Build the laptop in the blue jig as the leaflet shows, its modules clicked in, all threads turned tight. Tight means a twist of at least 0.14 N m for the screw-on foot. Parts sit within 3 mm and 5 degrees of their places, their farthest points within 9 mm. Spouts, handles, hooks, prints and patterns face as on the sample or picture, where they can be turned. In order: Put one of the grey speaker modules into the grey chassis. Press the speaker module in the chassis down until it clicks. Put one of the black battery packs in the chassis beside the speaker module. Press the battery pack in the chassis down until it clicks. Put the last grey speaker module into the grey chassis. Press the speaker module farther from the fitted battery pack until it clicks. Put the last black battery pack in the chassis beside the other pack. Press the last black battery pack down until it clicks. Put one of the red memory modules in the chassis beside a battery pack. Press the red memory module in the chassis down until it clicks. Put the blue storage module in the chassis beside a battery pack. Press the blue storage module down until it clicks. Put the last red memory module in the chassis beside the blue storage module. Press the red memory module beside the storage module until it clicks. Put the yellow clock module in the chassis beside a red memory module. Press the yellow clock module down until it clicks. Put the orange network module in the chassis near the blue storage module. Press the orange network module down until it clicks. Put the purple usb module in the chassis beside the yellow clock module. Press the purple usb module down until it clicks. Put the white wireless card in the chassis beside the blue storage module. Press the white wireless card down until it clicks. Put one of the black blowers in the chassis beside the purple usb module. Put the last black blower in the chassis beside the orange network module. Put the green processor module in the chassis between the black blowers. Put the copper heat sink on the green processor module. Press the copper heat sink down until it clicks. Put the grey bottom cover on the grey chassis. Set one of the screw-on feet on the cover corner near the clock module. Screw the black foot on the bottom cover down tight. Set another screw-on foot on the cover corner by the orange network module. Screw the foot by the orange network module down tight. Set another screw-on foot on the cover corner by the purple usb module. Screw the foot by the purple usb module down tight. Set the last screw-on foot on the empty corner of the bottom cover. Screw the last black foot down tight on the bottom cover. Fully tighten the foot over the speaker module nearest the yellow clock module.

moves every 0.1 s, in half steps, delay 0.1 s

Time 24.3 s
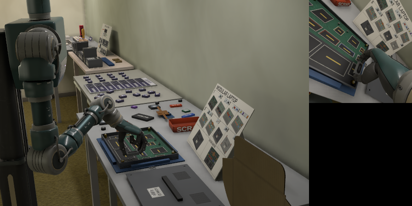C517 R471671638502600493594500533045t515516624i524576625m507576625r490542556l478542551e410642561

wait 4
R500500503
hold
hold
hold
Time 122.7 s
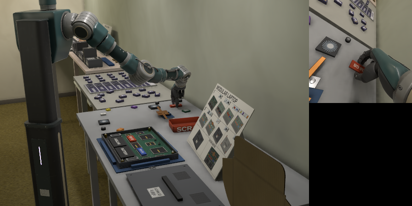C517 R522681830500600500482500598035t515522625i523571625m507571625r490541566l478540559e478617745

Rt500505500i500496500m500495500
R497502500t500505500i500496500m500495500
R497502500t500506499i500496500m500495500
Rt499507499i500496500m500495500
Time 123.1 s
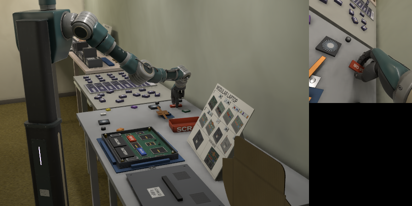C517 R522681830500600500482500598028t516523625i523567625m507566625r490541566l478540559e478617746

Rt499503499i500495500m499500500
Rt500506499i500499500m500499499
Rt500510498i500498499m500497498r500500498l501500498
R497494497t500511498r500500497
R497482497m500496499l501500497
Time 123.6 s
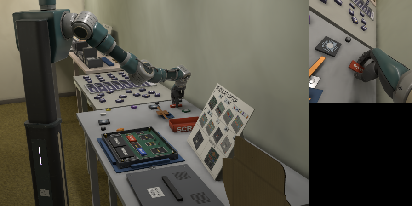C517 R522681830500600500482500598026t515525625i524566625m507565625r490541564l479540558e478617746

R498456493i499497499r500500497
R499428482i499496499r500500497l500500498
R498424452l500500498
R494446415r500500497l500500498
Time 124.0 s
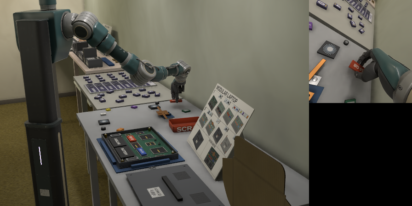C517 R522670827500600500482500598025t515525625i523566625m507565625r490541561l479540555e481616737

R494470387
R494486377r500501497l500501498
R494492377500502500500
R491498377
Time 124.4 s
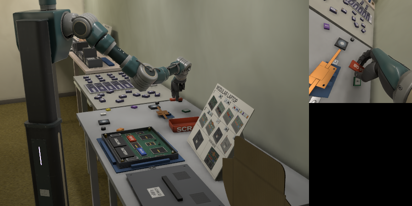C517 R521666803500600500482500598025t515525625i523566625m507565625r490541558l479540553e481616713

R492496376499506502500e470494396
R492498376499512502500
R492498376499520502500
R492498376498522499500
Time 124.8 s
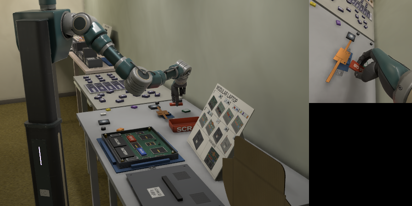C517 R519665779500600500489500599025t515525625i523566625m507565625r490541558l478541553e473615692

R492496376498524499500
R491498377498524499500
R491498377499524502500
R491498377499522502500
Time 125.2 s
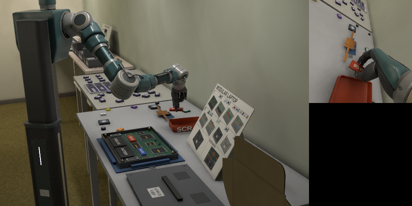C517 R518665755500600500506500600025t515525625i523566625m507565625r490541558l478541553e459613674

R490498379499522502500
R491498380498524499500
R492498388498522499500
R492498401498518499500
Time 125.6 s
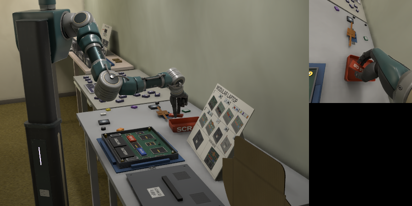C517 R517664730500600500522500598025t515525625i523566625m507565625r490541558l478541553e445610663

R492498427499512502500
R495498452
R499500476
Rt502509498m499495498r499501499
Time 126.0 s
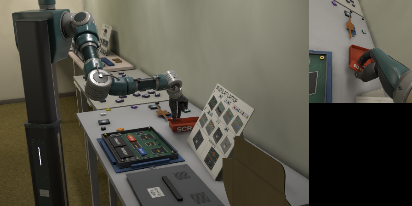C517 R517664719500600500527500596025t515525625i523566625m507565625r490541558l478541553e439609660

hold
R497498503
hold
hold
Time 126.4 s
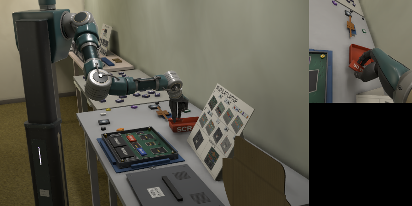C517 R517664719500600500527500596025t516525625i523566625m506565625r490542557l478541553e439608660

Rt500508498
R499500504
R501502506
hold
R499500504
hold
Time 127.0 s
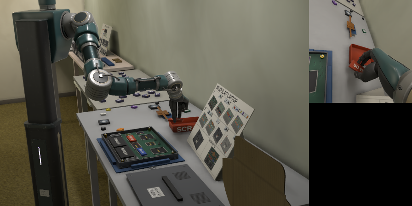C517 R517664719500600500527500596025t516525624i523566625m506565625r490542557l478541553e440609660

hold
Rt499509499
B501506493
B502518479
B504534459
B506548443
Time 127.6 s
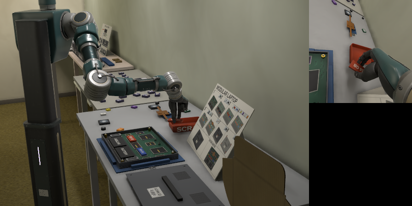C517 R514665716499600500530500595025t515525625i523566625m506565625r490542557l478541553e430609659

B507557433
B508561429
B508559430
B508553436
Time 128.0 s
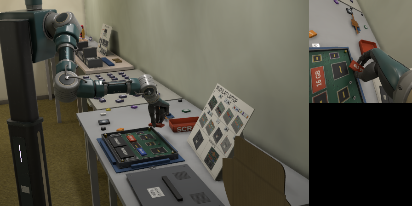C517 R488664700500600500547500588025t515525625i523566625m506565625r490542557l478541553e396609660

B506542449
B504529465
B502513484
hold
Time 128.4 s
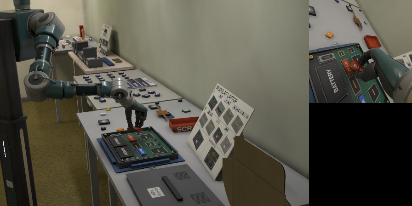C517 R470664693500600500559500581025t515525625i523566625m506565625r490542557l478541553e377609664

hold
hold
hold
hold
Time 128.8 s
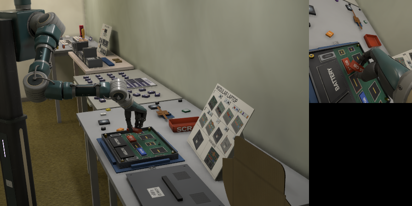C517 R471665692499600500558500581025t515525625i523566625m506565625r490542557l478541553e378609663

hold
hold
hold
hold
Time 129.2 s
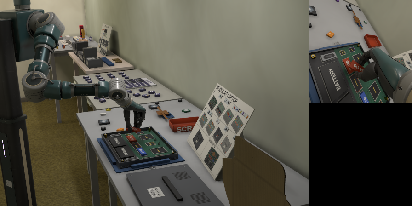C517 R470664692500600500559500581025t515525625i523566625m506565625r490542557l478541553e377609663

hold
R502500491500510500500
R505504478500522500500
R509506463500538500500
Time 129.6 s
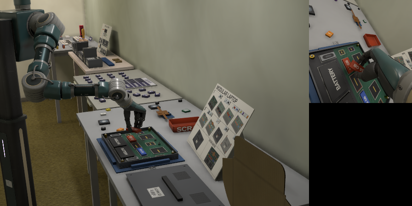C517 R471665690500600500564500577025t515525625i523566625m506565625r490542557l478541553e376609664

R511508458500550500500
R511516458498556499500
R510522462498554499500
R507526475498542499500
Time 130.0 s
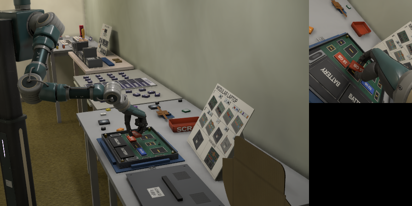C517 R474668681500600500587500549025t515525625i523566625m506565625r490542557l478541553e372612667

R503524490500528500500
R500514500
R499504502497504500500t500509498m501496499
R499500502
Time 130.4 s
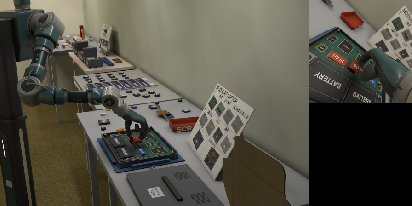C517 R474671679500600500592500538025t515525625i523566625m506565625r490542557l478541553e370615669

hold
R499500504500500500500
hold
R500498503
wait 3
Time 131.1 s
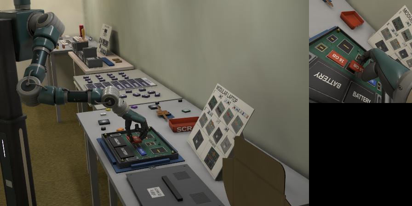C517 R474671679500600500593500538025t515525625i523566625m507565625r490542557l478541553e370615669

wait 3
R499508502
R497518500500502500500
R496524502
R496522502500502500500
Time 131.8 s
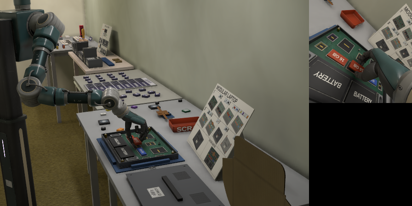C517 R474674679500600500593500537025t515525625i523566625m507565626r490542557l478541553e370616670

R499516502500502500500
R500512503
R500508503
R500506503t501506498i500497499m499496499
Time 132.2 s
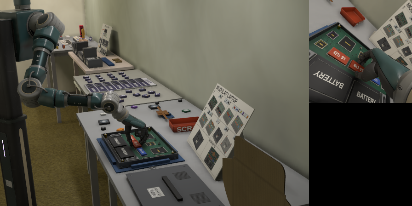C517 R474677679500600500593500536025t515525625i523566625m507565625r490542557l478541553e370617671

R499504502t500502500i500499500m500499500
Rt500499500i500501500m500501500
Rt500499500i500502500m500502500
Rt500498500i500502500m500502500
Rt500497500i500503500m500503500
Rt500494500i500505500m500506500r500499501l500500501
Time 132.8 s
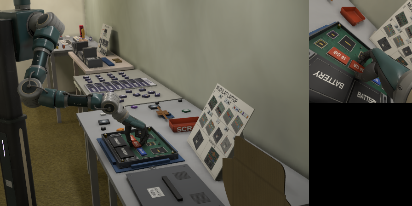C517 R474677679500600500593500536029t515524625i523568625m507567626r490542557l478541553e371617671

Rt500495500i500504500r500500502l500499504
Rr500498506l500499503
Rl500500503
Rm499501500r500500504l500500503
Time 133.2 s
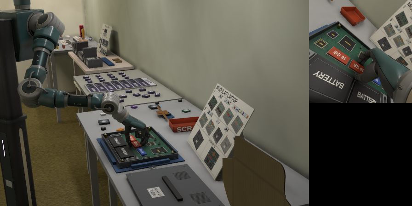C517 R474677679500600500593500536037t515520625i524572625m507572625r490540562l478540556e371617671

Rt500499500r500500502l501500502
R499498502t500500499r500500502
R499492502m500501500r500500502l501500501
R500484503r500500502
R500482503t500501500m501500500l500500501
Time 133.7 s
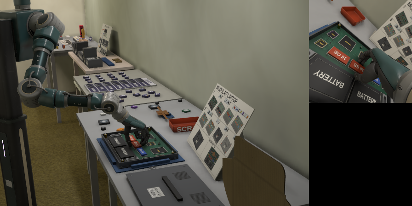C517 R474677679500600500593500536037t515520624i524572625m506573625r490540565l479540558e370616671

R502484504500500497500m500499500l500499501
R511488506503502490500m500499500
R519488508507504482500
R524492509508506478500
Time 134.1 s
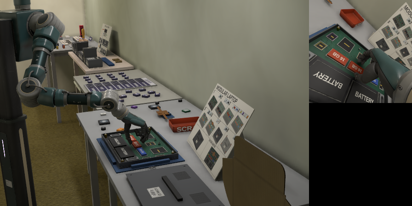C517 R475674679504600501593495535036t515521624i524572625m506572625r490540566l478539559e369617672

R522498508508506478500
R515504507
R506510505
R500514503
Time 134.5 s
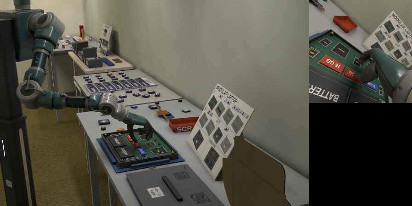C517 R480673681516599506593483532036t515521624i524572625m506572625r490540566l478539559e368620675

R497520503
R499528504t499501501
R501534506t499500501
R500536503
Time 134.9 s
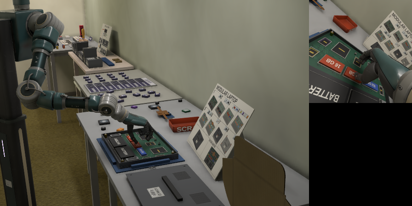C517 R479674681516599505593483532035t516522623i524572625m506572625r490540566l478539559e369620675

R500536503t499499502
hold
hold
R502530504
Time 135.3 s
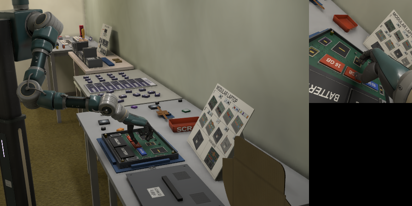C517 R479674680515599505593484532034t516523624i524572625m506572625r490540566l478539559e370620674

R502520504t498498501
R502510504501500496500t498497501
R499496504
R497480513
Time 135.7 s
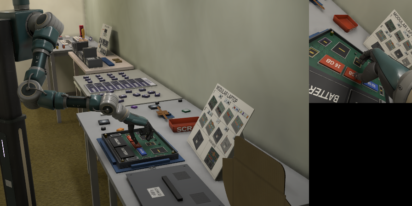C517 R480674681515599505593484532037t515520625i524572625m506572625r490540566l478539559e369620674

R499466527500498497500
R499462561500494500500t500501500
R501470591499490502500t501502499e507516516
R502482612499490504500
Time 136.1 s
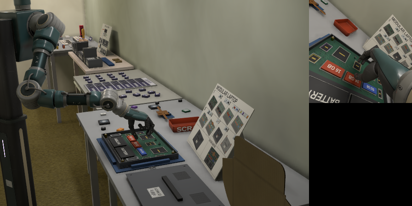C517 R480668688515599506592484534037t514520625i523572625m506572625r490540566l478539559e369620675

R504492619498488506500
R504498619498488506500
R504500619498488506500
R501500619498488506500
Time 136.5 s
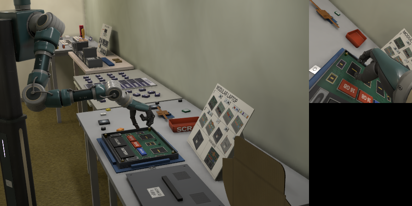C517 R480666711511599505590488542035t515522624i523572625m506572625r490540566l478539559e374626682

R500500618498488506500
R495500617498488506500e536530547
R493498617498488506500
R484498618496488505500
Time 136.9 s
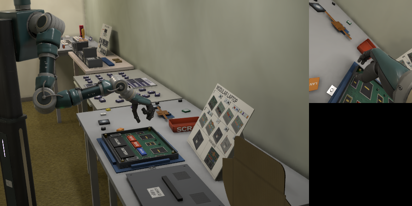C517 R479666734507600504587492549035t515522624i523572625m506572625r490540566l478539559e381632691

R478500616497488503500
R470500614499488504500
R464500612498488506500e527516537
R456498609496488505500e530510527
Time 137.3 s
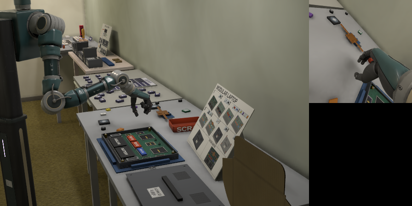C517 R474666757504600502583496556035t515522624i523572625m506572625r490540566l478539559e385637700

R451498605496488505500e522510533
R446498603499490504500e518510532
R438498602500492503500e513508531
R432500597e511508524
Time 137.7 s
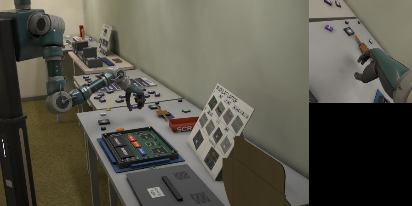C517 R464666778500600500579500562035t515522624i523572625m506572625r490540566l478539559e389639707

R426498592e510506526
R424498588500500500500e514506524
R421498585e519504528
R421500585e519504534
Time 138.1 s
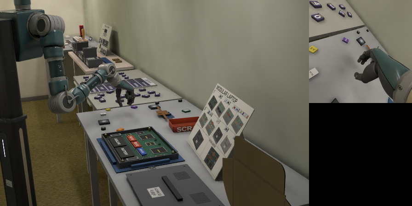C517 R450666796500600500578500563035t515522624i523572625m506572625r490540566l478539559e391640712

R419500584e521504540
R421502585e524504547
R423506582e521504550
R432514571e523502544
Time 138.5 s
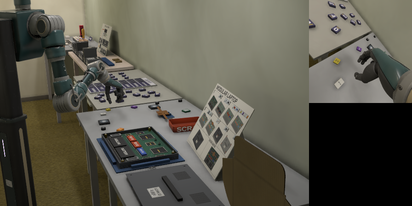C517 R434667813500600500578500563035t515522624i523572625m506572625r490540566l478539559e395641722

R445520556e515500535
R466524532e511500519
R482520516e509498508
R492514504
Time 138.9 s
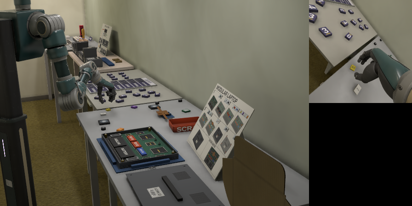C517 R425671823500600500578500562035t515522624i523572625m506572625r490540566l478539559e398641726

R497504500
hold
hold
hold
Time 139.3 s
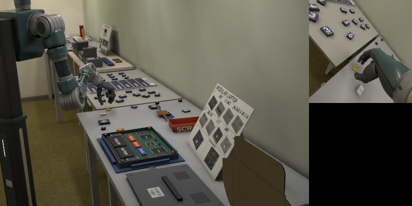C517 R424672823500600500578500563035t515522624i523572625m506572625r490540566l478539559e398641726

hold
hold
R497498497
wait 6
R502508501
R506518502
R510532503
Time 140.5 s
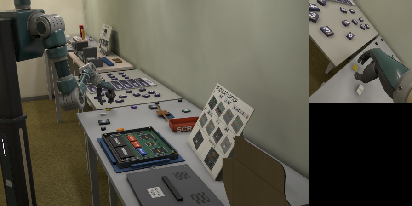C517 R425673823500600500578500563035t515522624i523572625m506572625r490540566l478539559e398641726

R509538505t500502500i500498500m500497500
R506538502t500505500i500496500m500495500
R500528500i500496500m500495500
R496516499t500504500i500496500m500495500
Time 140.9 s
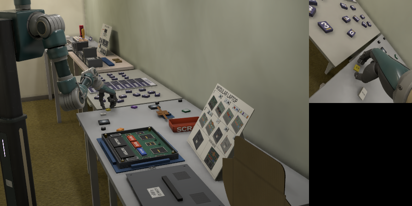C517 R427681824500600500578500563030t515524624i523570625m506569625r490540566l478539559e398641726

R496508499t500504500i500496500m500495500
Rt500504500i500496500m500495500
Rt501504500i500495500m500495500
Rt501505500i500495500m500495500
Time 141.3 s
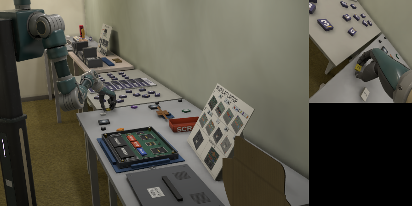C517 R426682824500600500578500563022t514527624i523565625m506563625r490540566l478539559e398641726

Rt501505500i500495500m500495500
Rt501501500i500497500m500500499
Rt501506498i500499499m500498498r500500499
Rt501510497i499498499m500497498r500500497l501500497
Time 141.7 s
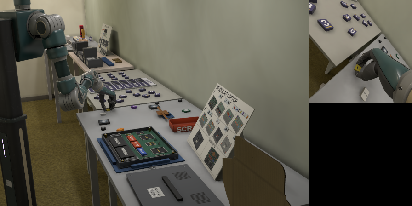C517 R427682824500600500578500563019t514527625i524562626m506561625r490540566l478539559e398641726

R498496499
R498484499r500500497
R500462500i500496499r500500497l501501497
R500440500m500496499
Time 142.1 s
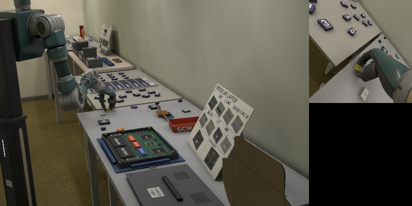C517 R427680824500600500578500563018t515529624i523563626m506561625r490540563l479539557e398641726

R513434497500506500500r500500497
R536446490500512500500r500500497l500501498e522496510
R565464483500520500500e528494510
R590478475498528499500e531492509
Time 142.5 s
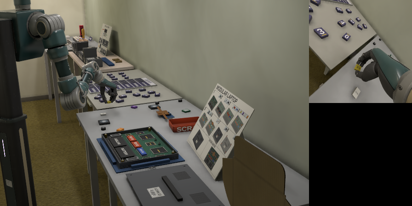C517 R431669823500600500581500558018t515529624i524562625m507561625r490540559l479540554e402640728

R604488470498532499500r500501499l500501499e529492508
R606496465500528500500e533490501
R602498454500518500500e538488482
R596498439500504500500t501507499r500501499
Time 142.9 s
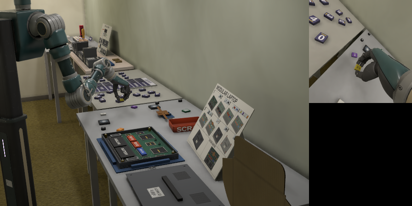C517 R453667817500600500591500541018t515529624i524562625m507561625r490541558l478541552e408638728

R587500424500488500500
R578500413501474498500
R567500408501462498500
R557498404501454498500
